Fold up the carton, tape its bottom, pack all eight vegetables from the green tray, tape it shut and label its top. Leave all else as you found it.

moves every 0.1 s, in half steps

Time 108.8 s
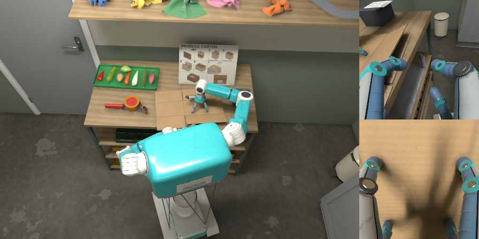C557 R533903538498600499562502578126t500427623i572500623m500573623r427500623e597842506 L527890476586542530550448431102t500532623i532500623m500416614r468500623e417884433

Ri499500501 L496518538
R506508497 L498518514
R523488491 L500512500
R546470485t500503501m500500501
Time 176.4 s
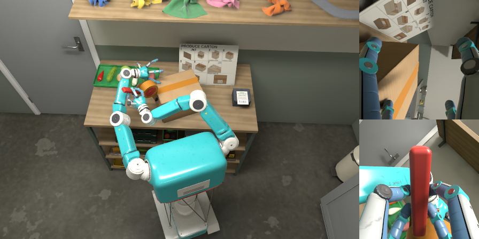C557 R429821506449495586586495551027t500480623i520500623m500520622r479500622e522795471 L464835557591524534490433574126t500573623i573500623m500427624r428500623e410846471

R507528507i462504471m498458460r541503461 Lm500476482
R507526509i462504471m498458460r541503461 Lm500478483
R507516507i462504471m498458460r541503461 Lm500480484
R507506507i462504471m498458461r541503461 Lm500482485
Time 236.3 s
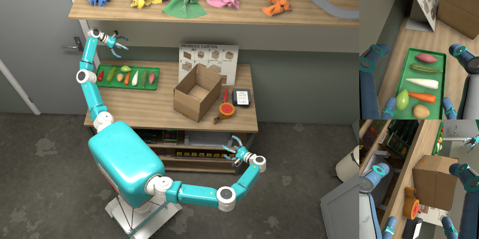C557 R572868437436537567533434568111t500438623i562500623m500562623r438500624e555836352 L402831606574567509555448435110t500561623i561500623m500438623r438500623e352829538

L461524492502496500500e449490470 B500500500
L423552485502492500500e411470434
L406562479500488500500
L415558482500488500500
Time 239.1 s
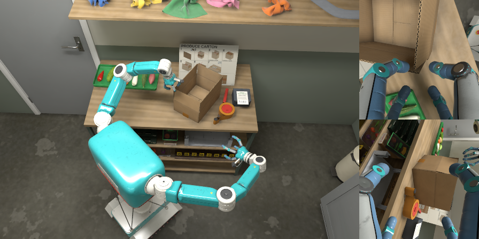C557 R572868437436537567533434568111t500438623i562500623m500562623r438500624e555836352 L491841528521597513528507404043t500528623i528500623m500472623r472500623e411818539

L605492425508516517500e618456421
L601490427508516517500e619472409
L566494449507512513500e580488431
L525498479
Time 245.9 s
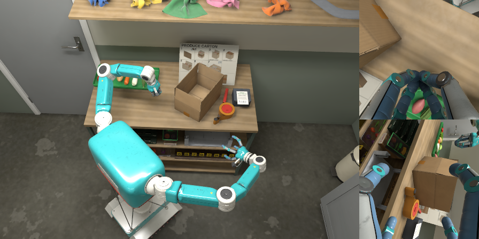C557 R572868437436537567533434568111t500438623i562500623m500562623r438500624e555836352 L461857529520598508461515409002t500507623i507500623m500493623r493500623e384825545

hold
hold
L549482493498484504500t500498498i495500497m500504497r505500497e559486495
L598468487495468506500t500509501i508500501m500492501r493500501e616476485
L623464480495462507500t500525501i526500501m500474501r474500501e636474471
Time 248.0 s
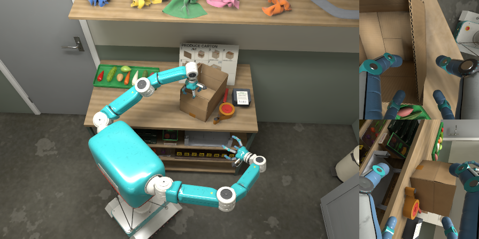C557 R572868437436537567533434568111t500438623i562500623m500562623r438500624e555836352 L518842522505600508521507402067t500540623i540500623m500460623r460500623e449813505

L517502494
L508514497502498500500
L502530502
L500542500
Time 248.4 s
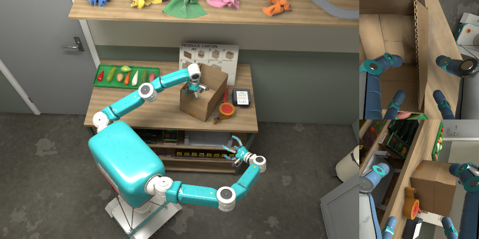C557 R572868437436537567533434568111t500438623i562500623m500562623r438500624e555836352 L521845521505599509523508403067t500540623i540500623m500460623r460500623e452816501

L498546500
L498542500
L498530498
L498516500
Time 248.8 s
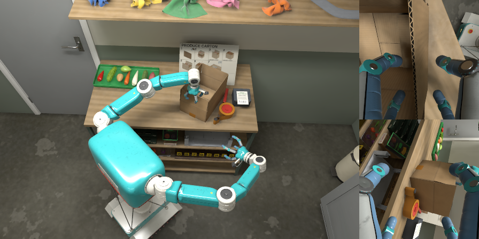C557 R572868437436537567533434568111t500438623i562500623m500562623r438500624e555836352 L521855521505599509523507403067t500540623i540500623m500460623r460500623e448819509

L498504498
L498500498
hold
hold
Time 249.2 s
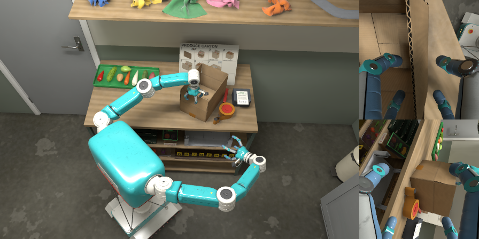C557 R572868437436537567533434568111t500438623i562500623m500562623r438500624e555836352 L521856521505599509523507403067t500540623i540500623m500460623r460500623e448820510

Li499500500r501500500
Lt500495500i495500500m500505500r505500500
hold
Li495500500m500505500r505500500
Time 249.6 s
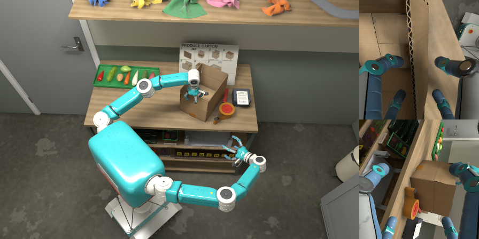C557 R572868437436537567533434568111t500438623i562500623m500562623r438500624e555836352 L521856521505599509523507403061t500537623i537500623m500463623r463500623e448820510

Lt500495500i495500500m500505500r505500500
Li495500500m500505500r505500500
Lt500495500i495500500m500505500r505500500
Lt500496500i495500500m500505500r505500500
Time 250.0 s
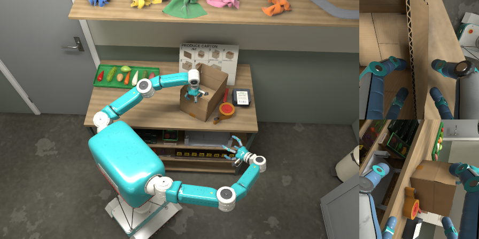C557 R572868437436537567533434568111t500438623i562500623m500562623r438500624e555836352 L521856521505599509523507403051t500532623i532500623m500468623r468500623e448820510

Lt500496500i495500500m500505500r505500500
Lt500496500i495500500m500505500r505500500
Lt500496500i495500500m500505500r505500500
Lt500496500i495500500m500505500r505500500
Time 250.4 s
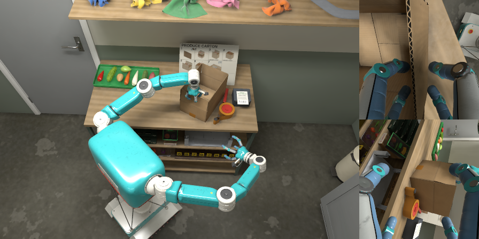C557 R572868437436537567533434568111t500438623i562500623m500562623r438500624e555836352 L521856521505599509523507403042t500528623i527500623m500473623r473500623e448820510

Lt500496500i495500500m500505500r505500500
Lt500496500i494500500m500505500r505500500
Lt500496500i494500500m500505500r505500500
Lt500496500i494500500m500505500r505500500
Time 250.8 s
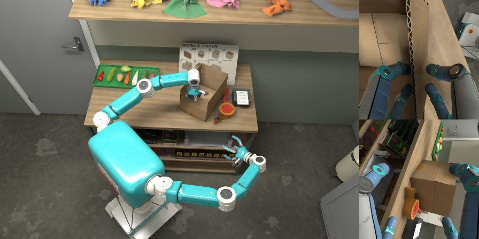C557 R572868437436537567533434568111t500438623i562500623m500562623r438500624e555836352 L521856521505599509523507403030t500522623i520500623m500479623r479500623e448820510

Lt500496500i494500500m500505500r506500500
Lt500496500i494500500m500505500r506500500
Lt500496500i494500500m500505500r506500500
Lt500496500i494500499m500505500r506500499
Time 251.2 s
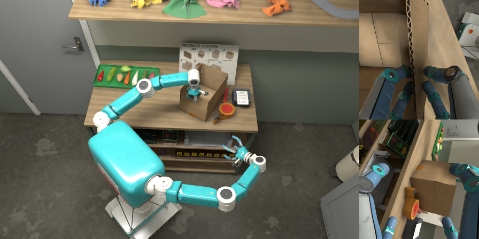C557 R572868437436537567533434568111t500438623i562500623m500562623r438500624e555836352 L521856521505599509523507403020t500517623i514500624m500484623r485500624e448820510

Lt500496500i494500499m500505500r506500499
Lt500496500i494500500m500505500r506500500
Lt500495500i497500500m500505500r501500500
Lt500495500i500500499m500506499r500500499
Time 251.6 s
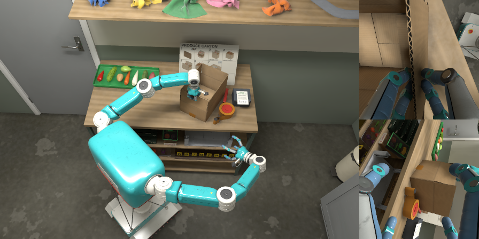C557 R572868437436537567533434568111t500438623i562500623m500562623r438500624e555836352 L521856521505599509523507403010t500512623i510500624m500489624r488500624e448820510

Lt500495500m500506500
Lt500497498i492500496m500505497r508500496
Lt500492494i483500491m500514491r517500491
Lt500486491i475500485m500522484r524500486
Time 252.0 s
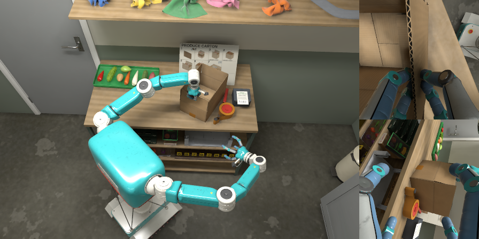C557 R572868437436537567533434568111t500438623i562500623m500562623r438500624e555836352 L521856521505599509523507403005t500510623i509500623m500492623r489500623e448820510

Lt500485490i475500483m500523483r526500484
Lt500487492
Lr525500484
hold
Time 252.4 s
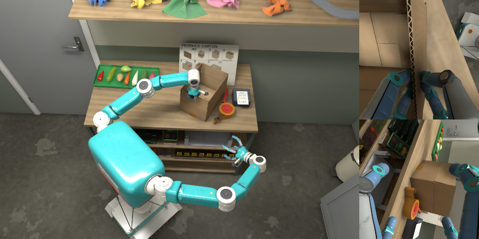C557 R572868437436537567533434568111t500438623i562500623m500562623r438500624e555836352 L521856521505600508523507403002t500508621i508500623m500492623r490500623e448820510

hold
L495498493
L491500487
L484498480
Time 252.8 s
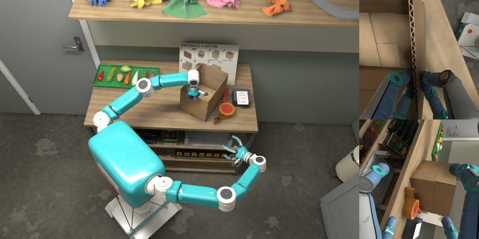C557 R572868437436537567533434568111t500438623i562500623m500562623r438500624e555836352 L520856520505600509523507403002t500508621i508500623m500493623r490500623e447819512

L479494473500502498500
L469492474500506498500
L460492479500510500500
L447492490500516500500
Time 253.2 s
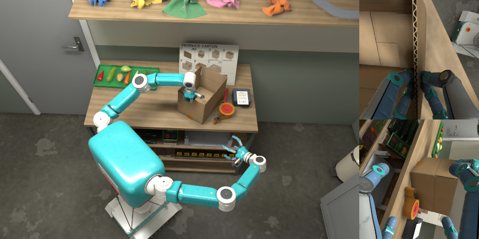C557 R572868437436537567533434568111t500438623i562500623m500562623r438500624e555836352 L514856515506599508519507402002t500508621i508500623m500493622r491500623e440818519

L436494499500520500500
L427496504500524500500
L425496506500526500500
L425496506500524500500
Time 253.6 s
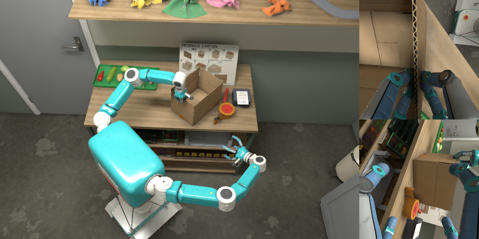C557 R572868437436537567533434568111t500438623i562500623m500562623r438500624e555836352 L499856516507599507502507400002t500508621i508500623m500493622r491500623e427818530

L427494508500524500500
L428494510500524500500
L430496516500524500500
L431496522500524500500
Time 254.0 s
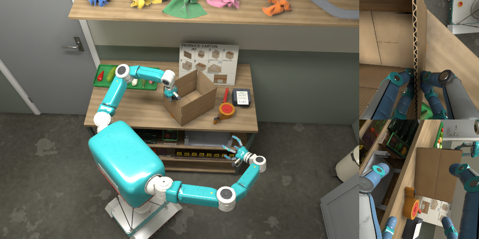C557 R572868437436537567533434568111t500438623i562500623m500562623r438500624e555836352 L484856518508599506484507402002t500508621i508500623m500493622r491500623e412818538

L432496531500526500500
L438496531500524498500
L445496528500520500500
L449496524500518500500
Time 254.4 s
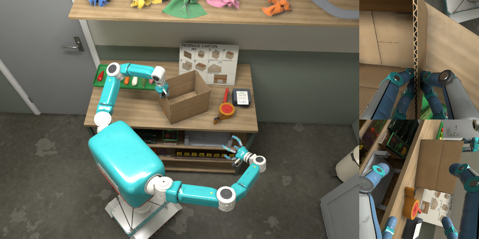C557 R572868437436537567533434568111t500438623i562500623m500562623r438500624e555836352 L471856525509599504467507406002t500508621i508500623m500493622r491500623e398820543

L455498521500516500500i477499484r524499483e449500506
L462502518500514500500
L470504515502510500500
L483504508
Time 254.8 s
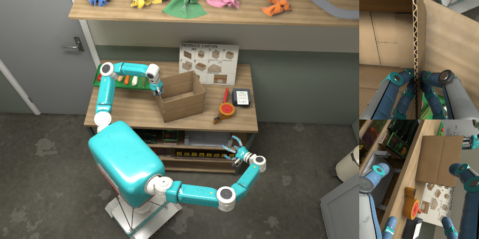C557 R572868437436537567533434568111t500438623i562500623m500562623r438500624e555836352 L462856529509599504458507410002t500508621i508500623m500493622r491500623e389821544

L494502501500502500500
hold
hold
Lt500491495i482499489m500518488r519499488
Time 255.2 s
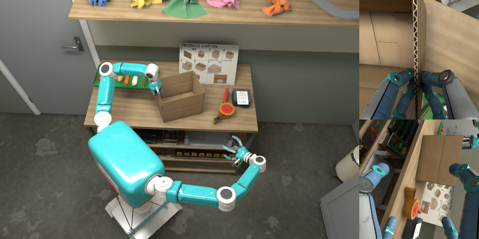C557 R572868437436537567533434568111t500438623i562500623m500562623r438500624e555836352 L462856529509599504457507410002t500508621i508500623m500493622r491500623e388821544

Lt500497499i493500497m500506497r507500497
L500500500t500501500i501500500m500499500r499500500
L500498500t500502500i502500500m500498500r498500500
L498496500t500503500i503500500m500497500r496500500
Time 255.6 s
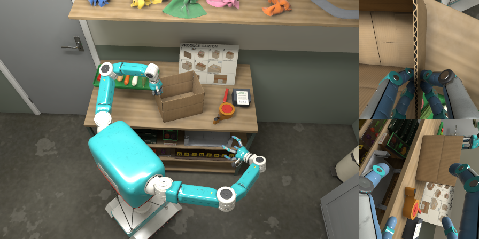C557 R572868437436537567533434568111t500438623i562500623m500562623r438500624e555836352 L462856529509599504457507410006t500510622i510500623m500491623r489500623e388821544

L498488498t500504500i504500500m500496500r496500500
L496460498t500514500i515500499m500485499r486500499
L494434497t500522500i523500499m500477499r480500500
L478430500t500527501i527500500m500473500r474500500
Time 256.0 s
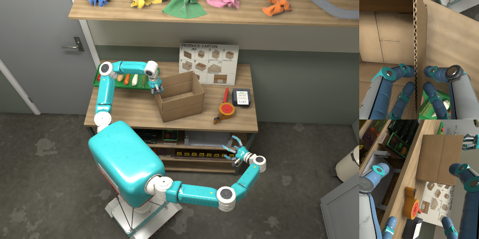C557 R572868437436537567533434568111t500438623i562500623m500562623r438500624e555836352 L461849530509599504457507410030t500523622i521500623m500479622r479500623e389818543

L460444501t500526501i527500501m500473501r473500501
L435464505t500516500r481500500
L418482509t500508500i511500500
L417500521498494500500
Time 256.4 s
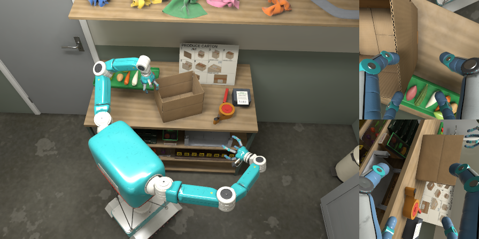C557 R572868437436537567533434568111t500438623i562500623m500562623r438500624e555836352 L449841531510599504457507410080t500547623i546500624m500454624r454500623e378816542

L425512536498486500500
L445530562496474500500e431512488
L464546585494462497500
L475554600492454497500
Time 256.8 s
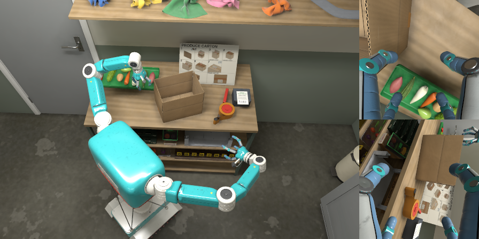C557 R572868437436537567533434568111t500438623i562500623m500562623r438500624e555836352 L437848544510599502474505403082t500548623i548500623m500453623r453500623e363819540

L478558606492452499500
L478558608494452499500
L478558606494452499500
L478560606494452497500
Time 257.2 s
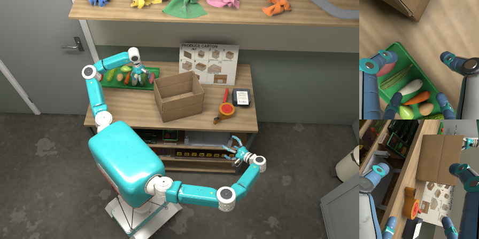C557 R572868437436537567533434568111t500438623i562500623m500562623r438500624e555836352 L433861567511599500510499401082t500548623i548500623m500453623r453500623e361824541

L480560604494452497500
L480558604494452497500
L480558604494452497500
L478560606494452497500
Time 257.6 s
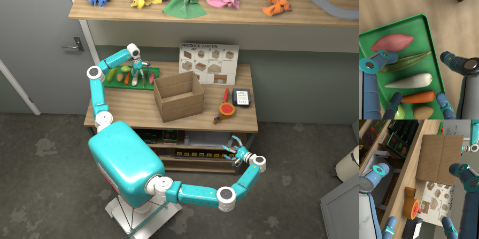C557 R572868437436537567533434568111t500438623i562500623m500562623r438500624e555836352 L429874590513599499545493411082t500548623i548500623m500452623r453500623e367830544

L479556596494456499500
L487534559496472500500
hold
L500494500
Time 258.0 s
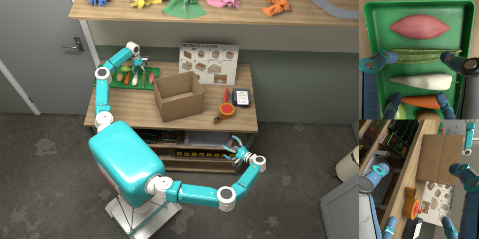C557 R572868437436537567533434568111t500438623i562500623m500562623r438500624e555836352 L426882604514599498563490423082t500548623i548500623m500452623r453500623e376835547

hold
hold
hold
hold
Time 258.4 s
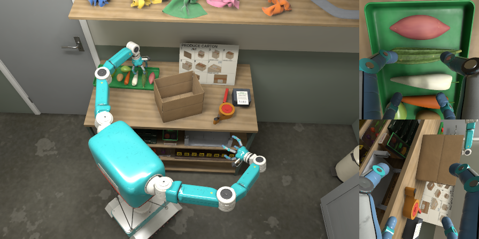C557 R572868437436537567533434568111t500438623i562500623m500562623r438500624e555836352 L426882604514599498562490423082t500548623i548500623m500452623r453500623e376835547

hold
L500496498
hold
hold
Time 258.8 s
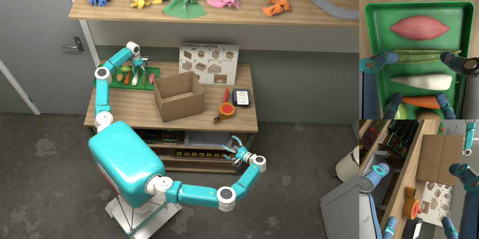C557 R572868437436537567533434568111t500438623i562500623m500562623r438500624e555836352 L426882604514599498562490423082t500548623i548500623m500452623r453500623e376835547

hold
L507528507500496500500t500495500i495500500m500505500r505500500
L517558514500492500500
L517568514500492500500t500495500r505500500
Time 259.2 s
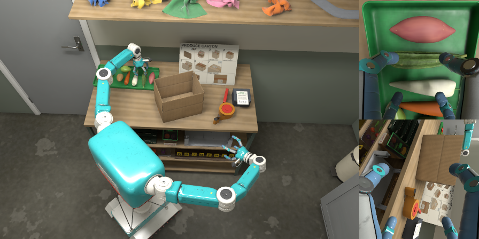C557 R572868437436537567533434568111t500438623i562500623m500562623r438500624e555836352 L428888605514599499565490424076t500544623i545500623m500455623r455500623e378838547

L511562507t500495500i495500500m500505500r505500500
L508552501t500495500i495500500m500505500r505500500e508518501
L504542500t500495500i495500500m500505500r505500500
L502522500t500495500i495500500m500505500r505500500
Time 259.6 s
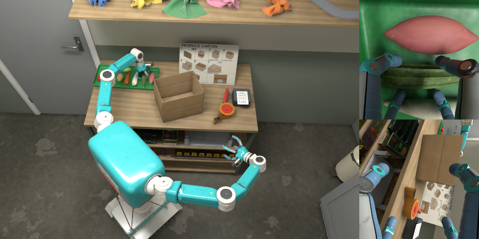C557 R572868437436537567533434568111t500438623i562500623m500562623r438500624e555836352 L431900606514599499566490426065t500539623i540500624m500460624r461500623e381843548

Lt500495500i495500500m500505500r505500500
Lt500495500i494500500m500506500r505500500
L498496498t500495500i494500500m500506500r505500500
Lt500495500i494500500m500506500r505500500
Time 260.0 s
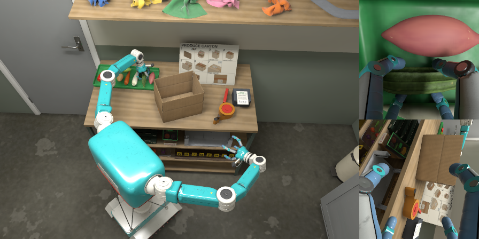C557 R572868437436537567533434568111t500438623i562500623m500562623r438500624e555836352 L431901606514599499566490425053t500533623i534500624m500466624r466500623e381843548

Lt500495500i494500500m500506500r505500500
Lt500495500i499500500m500501500r505500500
Lt500496499i493500498m500507498r506500499
Lt500491497i485500495m500515495r513500496
Lt500487494i478500491m500522491r520500492
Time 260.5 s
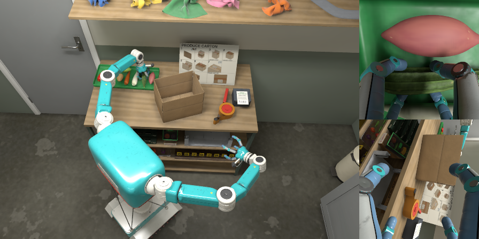C557 R572868437436537567533434568111t500438623i562500623m500562623r438500624e555836352 L431901606514599499566490425047t500529623i531500623m500469623r469500623e381843548

Lt500486494i479500492r520500492
L500474498
L502438496
L512408487
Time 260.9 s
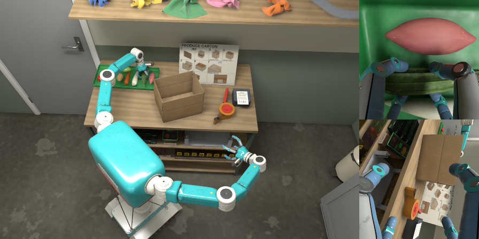C557 R572868437436537567533434568111t500438623i562500623m500562623r438500624e555836352 L431896606514599499566490425044t500528622i530500623m500471623r471500622e381841548

L525398475
L536396468
L544396463
L551396457500498502500
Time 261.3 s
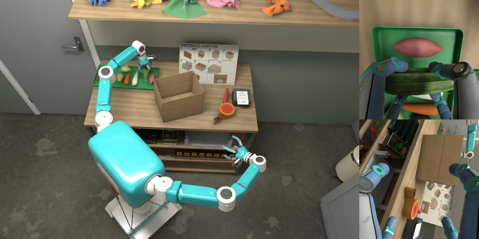C557 R572868437436537567533434568111t500438623i562500623m500562623r438500624e555836352 L438874600514599499566490425044t500528622i530500623m500471623r471500622e383832547

L551394455500496504500
L551394457497494506500
L551396457497490508500
L550408449499488510500
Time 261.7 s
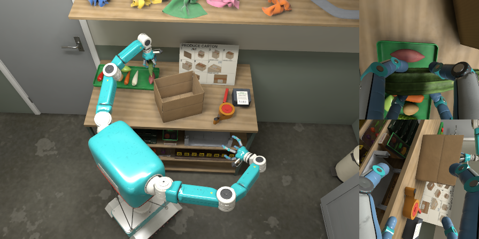C557 R572868437436537567533434568111t500438623i562500623m500562623r438500624e555836352 L450852591510600499570493429044t500528622i530500623m500471622r471500622e395822544

L549422437498486514500
L547444421498486514500e537458478
L547466401498486514500e509454477
L543482390498486514500e500454478
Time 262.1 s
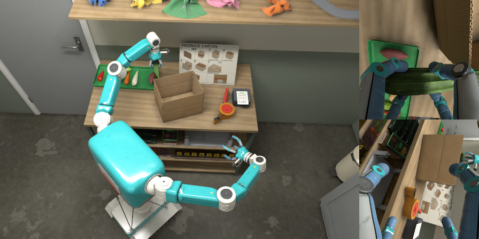C557 R572868437436537567533434568111t500438623i562500623m500562623r438500624e555836352 L460840574500600499578500437044t500528622i530500623m500471622r471500622e402812539

L541492386497486512500e506460479
L541494386497486512500e515464476
L541496386498484514500
L541494384498484514500e538470470
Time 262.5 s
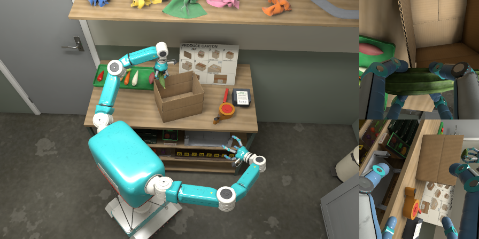C557 R572868437436537567533434568111t500438623i562500623m500562623r438500624e555836352 L467839553491600498583506444044t500528622i530500623m500471622r471500622e406804534

L541494384497486512500e542468465
L530494411497490510500
L513496457
L501496490500498500500
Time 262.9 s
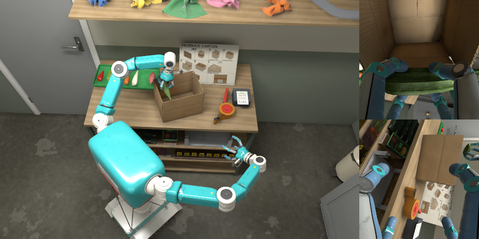C557 R572868437436537567533434568111t500438623i562500623m500562623r438500624e555836352 L475839532483598495587513452044t500528622i530500623m500471622r471500622e413800528

L498496500
hold
L500522496
L499566494498498500500
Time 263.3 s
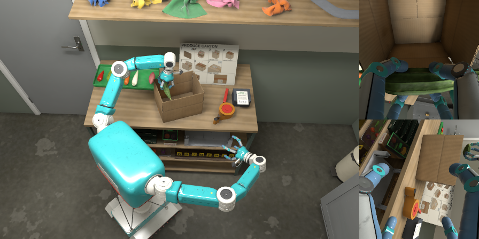C557 R572868437436537567533434568111t500438623i562500623m500562623r438500624e555836352 L475841531483598496587513452044t500528622i530500623m500471622r471500622e412800529

L499600494500496500500
L498612496
L500616498e497540524
L500610500t500494498i482499493m500519493r510499496e504538519
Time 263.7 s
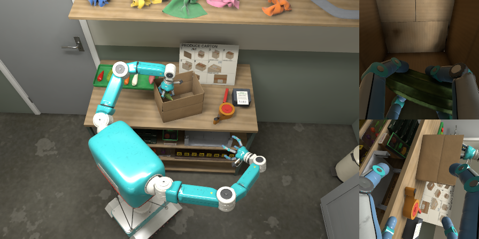C557 R572868437436537567533434568111t500438623i562500623m500562623r438500624e555836352 L475865530483598495588513454036t500520620i529500622m500471622r480500619e411809534

L498606500t500498500i482499494r505499499e508540517
L498602500i482498493m501519493r504498499e506542517
L498594498t500498499i482498493m502519493r504498499e511540513
L498580498i482497493m502519493r505497498
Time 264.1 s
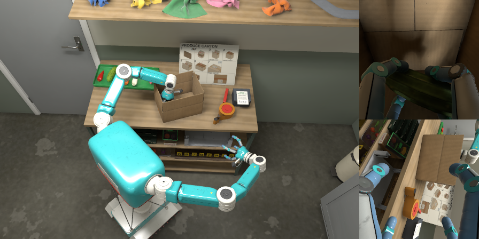C557 R572868437436537567533434568111t500438623i562500623m500562623r438500624e555836352 L474887530483598495588512454036t500520620i529500622m500471622r480500620e413817538

L498566498i482497493m502519493r505497498
L500550500i482496493m503519493r504496498
L500532500i481496493m503519493r504496499
L498512500i481496493m504519493r504496499
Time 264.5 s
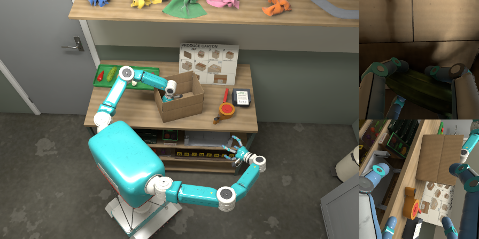C557 R572868437436537567533434568111t500438623i562500623m500562623r438500624e555836352 L475899530483598494588512454036t500520620i529500622m500471622r480500620e415823539

Li481496493m504519493r504496499
Li481495493m504520493r503495499
Lt501499500i481495493m504520493r503495499
Li490498497m502510497r501498499
Lt500500499i499500500m500501500r501500500
L498498498t500501500i501500500m500499500r499500500
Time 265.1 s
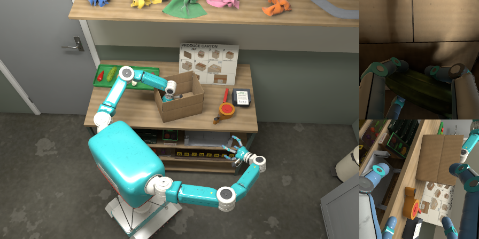C557 R572868437436537567533434568111t500438623i562500623m500562623r438500624e555836352 L475900530484598495588512454037t500520620i530500622m500470622r480500620e415823539

L498496500t500503500i502500500m500498500r497500500
L498490500t500504500i503500500m500497500r496500500
L498482500t500511501i507500500m500493500r489500501
L500464498t500520503i518500500m500482500r479500503
